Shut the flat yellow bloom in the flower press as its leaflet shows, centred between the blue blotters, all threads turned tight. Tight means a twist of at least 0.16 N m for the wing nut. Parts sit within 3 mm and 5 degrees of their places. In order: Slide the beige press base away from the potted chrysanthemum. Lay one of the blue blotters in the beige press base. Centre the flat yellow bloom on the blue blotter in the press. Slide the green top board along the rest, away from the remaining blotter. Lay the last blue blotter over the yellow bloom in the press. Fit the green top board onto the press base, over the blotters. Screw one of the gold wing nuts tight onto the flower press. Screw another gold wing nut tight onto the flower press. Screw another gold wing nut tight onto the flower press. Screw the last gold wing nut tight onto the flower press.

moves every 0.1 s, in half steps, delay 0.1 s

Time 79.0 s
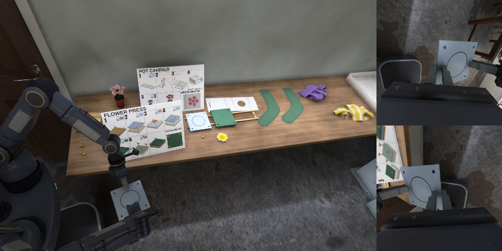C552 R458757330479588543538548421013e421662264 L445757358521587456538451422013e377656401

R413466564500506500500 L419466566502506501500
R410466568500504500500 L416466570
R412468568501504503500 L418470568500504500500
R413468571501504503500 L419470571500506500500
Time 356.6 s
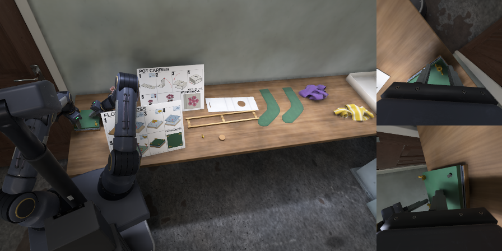C552 R372779476424565500565576500000e445677442 L357780457500600501412500547043e372676394

L499500497500478500500
hold
L499498497500502500460
L499498497500502500460
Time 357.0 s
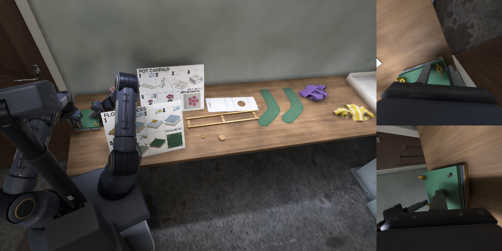C552 R372779476424565500565576500000e445677442 L357780457500600500405500530043e374677394

L498498499500500500460
hold
hold
L500500496500500500467
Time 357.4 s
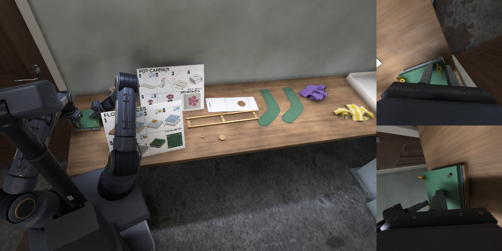C552 R372779476424565500565576500000e445677442 L357780457500600500405500530026e374677394

hold
L499498497
hold
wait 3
L499498497502548501500
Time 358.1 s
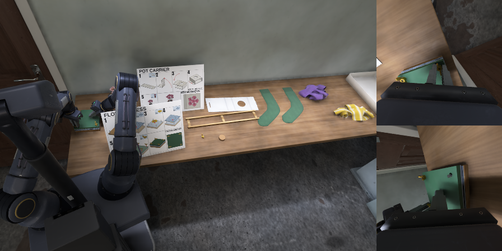C552 R372779476424565500565576500000e445677442 L357780457500600500405500530012e374677394

L499500497502594501500
L499500497500610500500
L499500497500610500500
L499500497500610500500
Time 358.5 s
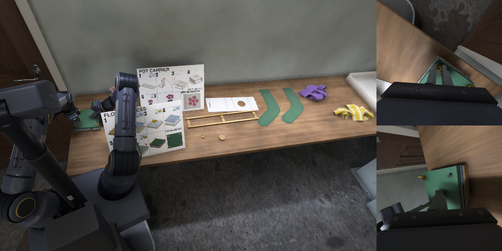C552 R372779476424565500565576500000e445677442 L357780457500600500443500582012e369675394

L499500497500610500500
L499500497502608501500
L499500497502608501500
L498500499500612500500
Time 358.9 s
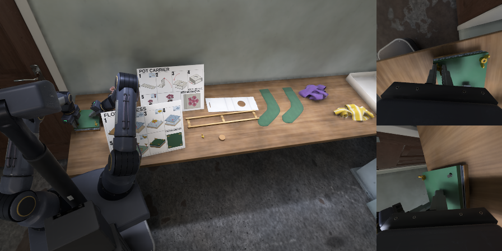C552 R372779476424565500565576500000e445677442 L357780457500600501523499597012e361674394

L498500499500610500500
L498500499502610501500
L498500499502610501500
L498500499502608501500
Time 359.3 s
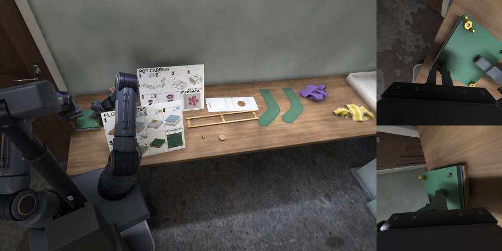C552 R372779476424565500565576500000e445677442 L357780457500600500588500548012e353674394

L500500500502610501500
L500500500502610501500
L500500500502610501500
L500500500502610501500
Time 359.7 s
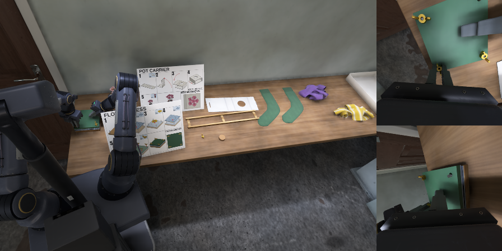C552 R372779476424565500565576500000e445677442 L357780457500600500594500466012e346675394

L500500500502608501500
L501500498502612501500
L501500498502612501500
L501500498502610501500
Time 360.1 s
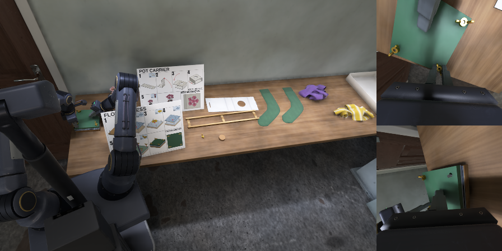C552 R372779476424565500565576500000e445677441 L357780457500600500538500408012e339678394

L501500498500612500500
L501500498500610500500
L501500498500608500500
L501500498500610500500
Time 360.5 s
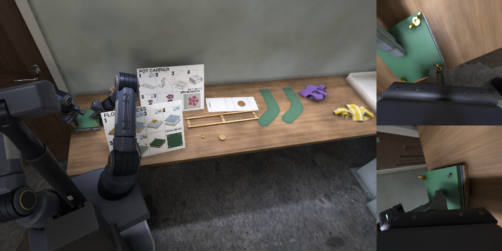C552 R372779476424565500565576500000e445676441 L357780457500600500457500410012e333681394

L501500498500610500500
L501500498502612501500
L501500498502610501500
L501500498500610500500
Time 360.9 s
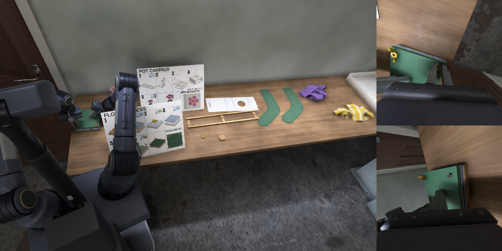C552 R372779476424565500565576500000e445676441 L357780457500600501404500471012e328685393

L499500497500604500531
L499500497500562500500
L499500497500522500500
L501498498
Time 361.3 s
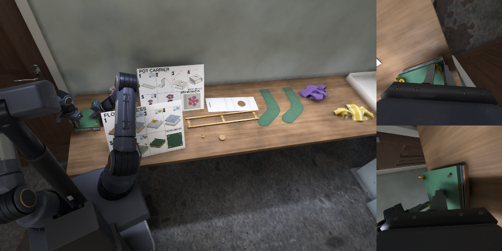C552 R372779476424565500565576500000e445676441 L357780457500600500405500530028e325688393

hold
hold
L499498497500492500500
L499498497500454500500
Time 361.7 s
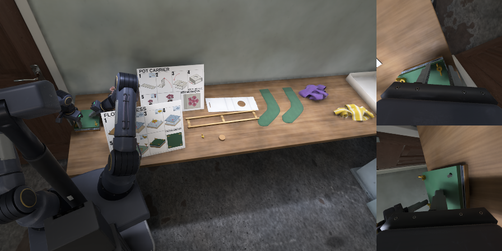C552 R372779476424565500565576500000e445677441 L357780457500600500405500530043e325688393

L501498498500412500500
L501500498500392500500
L501500498501388498500e514488502
L499498497501388498500
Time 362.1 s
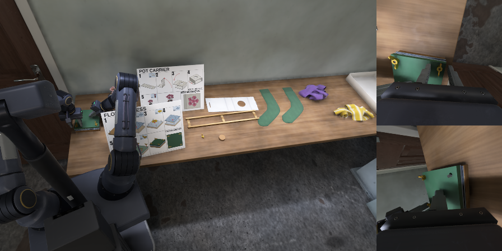C552 R372779476424565500565576500000e445677441 L357780457500600500406500467043e328685393

L498498499500388500500
L499498497500390500500
L499498497500390500500
L499498497500388500500
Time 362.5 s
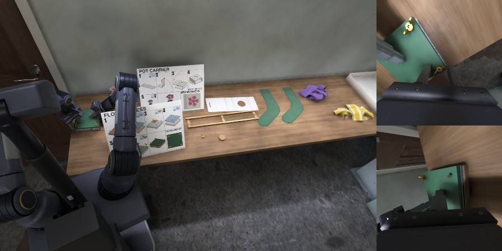C552 R372779476424565500565576500000e445676442 L357780457500600501461501408043e332682393

L500498500500388500500
L501498498499390497500
L499498497501390498500
L499500497500392500500
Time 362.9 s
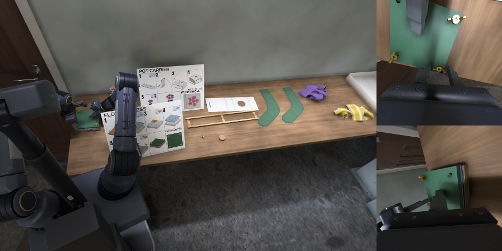C552 R371779476424565500565576500000e445676442 L357780457501600501543500410043e338678394

L499500497498388499500
L501500498498390499500
L501498498500390500500
L499498497500388500500
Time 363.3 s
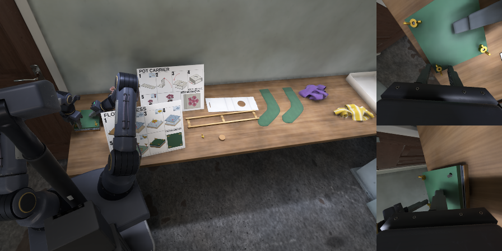C552 R371779476424565500565576500000e445676442 L357780457500600500596500472043e344676394

L499498497501390498500
L498500499501392498500
L499498497500392500500
L499498497500388500500
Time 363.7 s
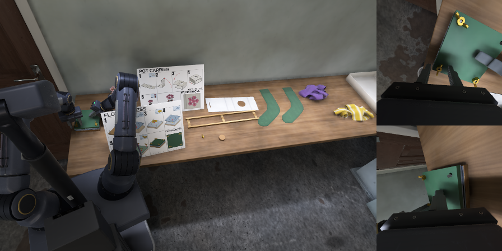C552 R371779476424565500565576500000e445676442 L357780457500600501585499552043e352674394

L501498498500390500500
L499500497499390497500
L499500497501392498500
L499498497500390500500
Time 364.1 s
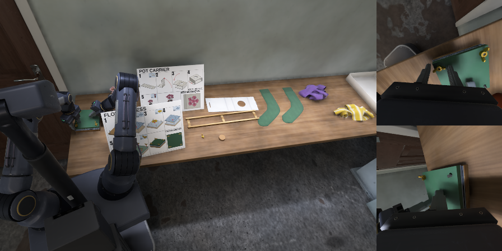C552 R371779476424565500565576500000e445677442 L357780457501600501518499598043e360674394

L501498498500388500500
L501500498500390500500
L499500497501392498500
L498498499501390498500
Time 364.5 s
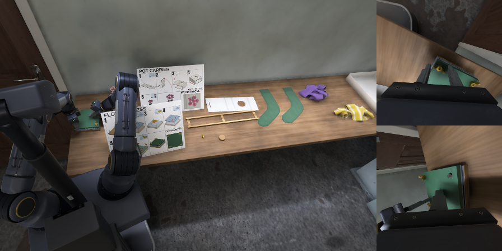C552 R371779476424565500565576500000e445677442 L357780457500600501439500579043e368675394

L499498497500396500500
L501498498500438500500
L499500497500478500500
L496500498500496500500
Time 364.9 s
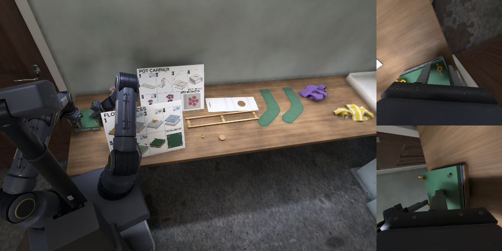C552 R372779476424565500565576500000e445677442 L357780457500600501405500531043e374677394

L499498497500500500460
L499498497500500500460
L499498497500500500460
hold
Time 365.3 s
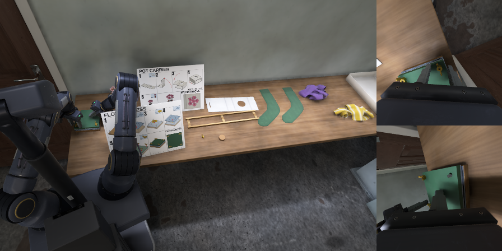C552 R372779476424565500565576500000e445677442 L357780457500600501405500530035e374677394

L499498497500502500473
hold
hold
hold
L499500497500544500500
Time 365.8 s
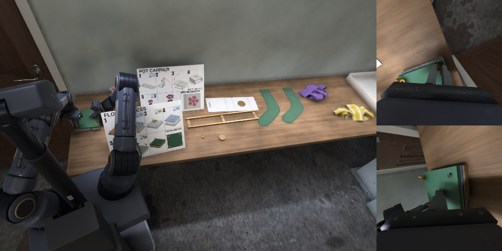C552 R372779476424565500565576500000e445676442 L357780457500600500405500531012e374677394

L499500497500590500500
L499500497500606500500
L499500497500608500500
L499500497500608500500
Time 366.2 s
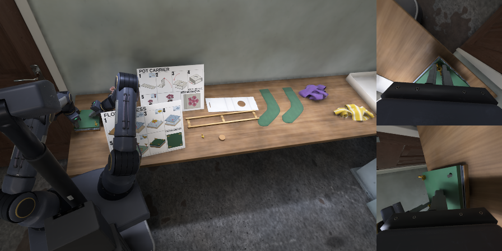C552 R372779476424565500565576500000e445677442 L357780457500600500434500575012e369675394

L499500497502608501500
L499500497502608501500
L499500497500604500500
L499500497500608500500
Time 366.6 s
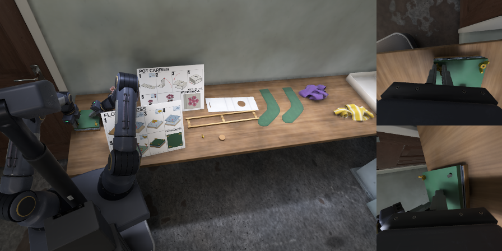C552 R372779476424565500565576500000e445677442 L357780457500600501509499600012e361674394

L499500497502608501500
L501500498502606501500
L501500498500606500500
L501500498500608500500
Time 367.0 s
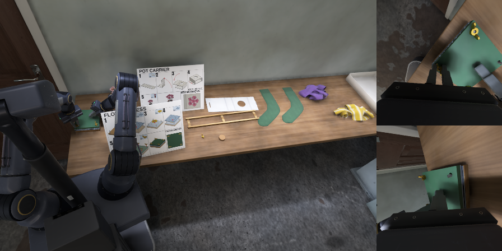C552 R372779476424565500565576500000e445677442 L357780457500600501579499561012e354674394

L501500498502608501500
L501500498502608501500
L501500498502606501500
L501500498502610501500
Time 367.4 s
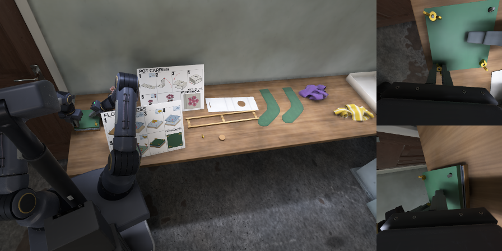C552 R372779476424565500565576500000e445676442 L357780457500600500599500485012e346675394

L501500498502608501500
L501500498502606501500
L501500498502608501500
L501500498502606501500
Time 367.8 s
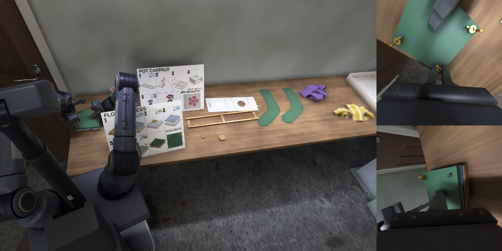C552 R372779476424565500565576500000e445676442 L357780457500600500556500417012e339678394

L501500498502608501500
L501500498502608501500
L501500498500608500500
L501500498500606500500
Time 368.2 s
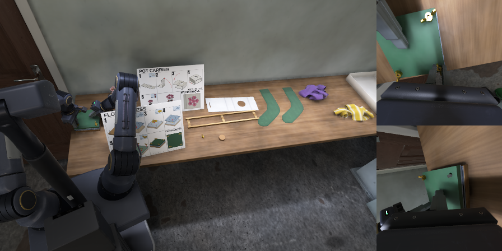C552 R372779476424565500565576500000e445676442 L357780457500600500478500402012e334681394

L501500498502606501500
L501500498502608501500
L501500498500602500500
L501500498500580500500
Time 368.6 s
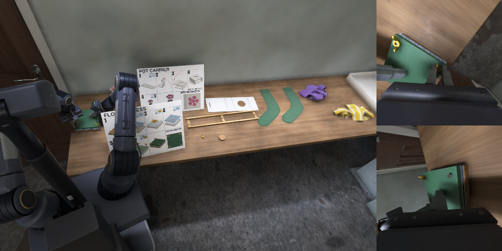C552 R371779476424565500565576500000e445676442 L357780457500600501415500448012e329684394

L501500498502554501500
L501500498500544500500
L501500498500540500500
L501500498502530501500
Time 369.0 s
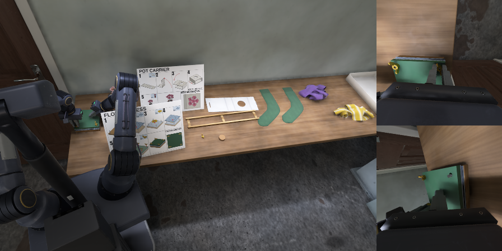C552 R371779476424565500565576500000e445676442 L357780457500600500400500493012e327687394

R498498499500500500500 L502498496500490500500
R498498499 L502498495498482499500
hold
hold
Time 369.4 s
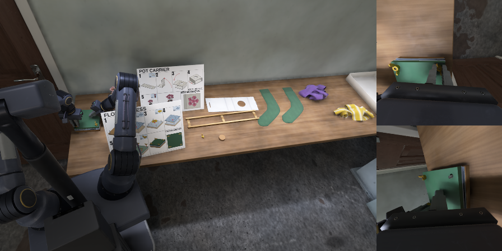C552 R372779476424565500565576500000e445676442 L357780457500600500400500495012e327687394

hold
L499498497500500500531
hold
hold
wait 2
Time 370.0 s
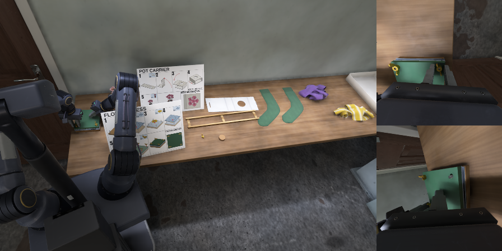C552 R372779476424565500565576500000e445676441 L357780457500600500400500495031e327686393

hold
hold
R499496497 L501494498
R501492498 L501486498
R505482498 L499474497501498498500
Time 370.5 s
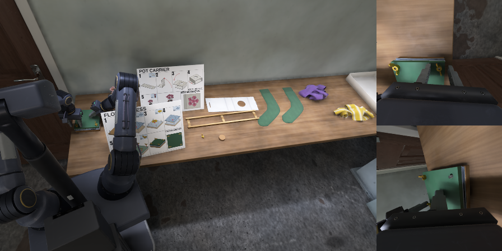C552 R372779476424565500565576500000e445676441 L357780457500600500400500495043e327686393

R510470498 L499468497501494498460
R513458499 L501468498502486496460
R519444502501500498540 L503476499502476495460
R527426508500500496500 L500486500501466492500
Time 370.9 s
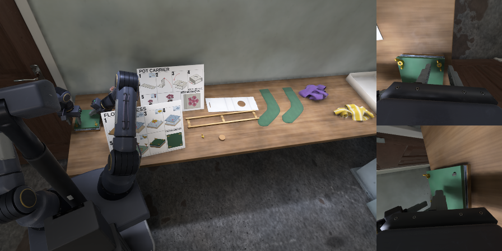C552 R374773476424565500565576500000e446672439 L357774457502600501401502489043e326683392

R535414509499498493500 L500492500502462490468
R543408513498498490500 L499496502502460490500
R549404513498500490500 L502496501500458489500
R554402511498500490500 L502496501499458488500
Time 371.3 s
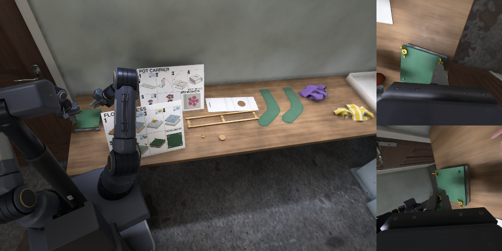C552 R381756479428569499569572500018e448659429 L357772458508600503408508463000e325681390

R558406509498498490500 L499496502499460488500
R562408508498498490500 L499496502499460488500
R566410506498498490500 L502496501499460488500
R570416501500500491500 L502496501497462488500
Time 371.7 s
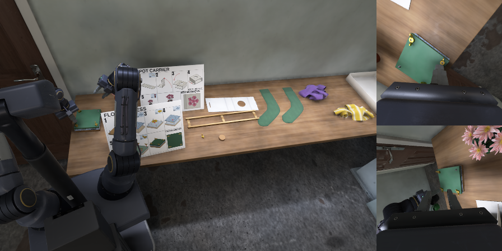C552 R394735482433574498574567499040e452650419 L357771459515599506425515436000e323681389

R575416499500500491500 L501496503497460488500
R579420494498498490500 L499496502497460488500
R582430493498498490500 L500496500495460487500
R589432492500500491500 L500496500493460486500
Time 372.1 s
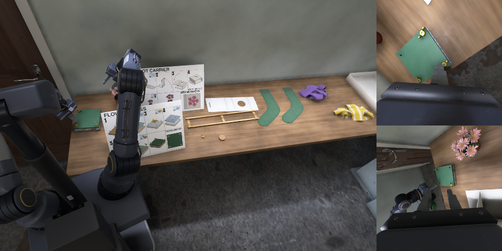C552 R410717482438579497579562499040e458645410 L358771460522597509449519416000e321680388

R592438487500500491500 L502496501495462487500
R593444483498498490500 L501496503493462486500
R600450482499498488500 L501496503491462485500
R601458480500500489500 L501496503491462487500
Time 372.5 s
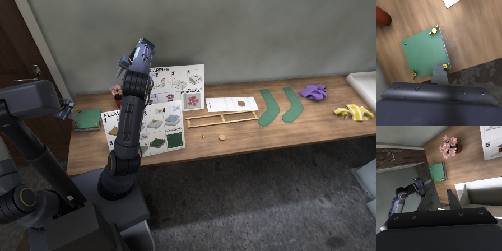C552 R431703480444583496583556499040e463642404 L358770460529595512479518404000e320679386

R603464476500500489500 L500496500491462487500
R604472475498500490500 L500496500491462485500
R605478473498498490500 L499496502490462484500
R607486472500498489500 L501496503490464484500
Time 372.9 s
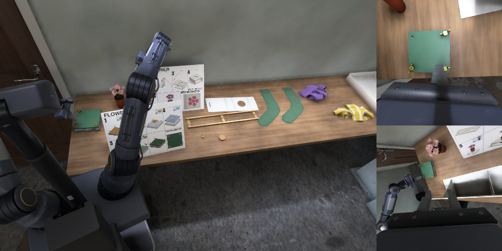C552 R454695475451587496587549499040e467642401 L358770461535593514509512401000e318679386

R609494468500500489500 L502496501490464484500
R608502466499500488500 L500496500488464483500
R605508467499500488500 L499496502486464483500
R607518467501500487500 L499498502486464483500
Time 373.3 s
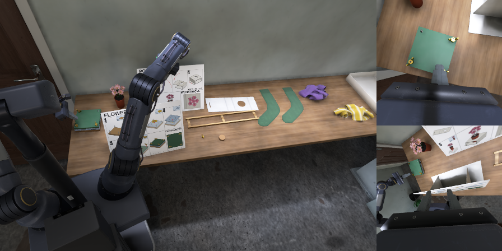C552 R478694469458591495591542499040e471642400 L359769462542589517537500407000e317680385

R603526468501500487500e509510515 L500496500485464484500
R602534463500500489500 L500496500485464484500
R597542465500500489500 L501496503486466483500
R596552467501500487500 L501496503484466482500
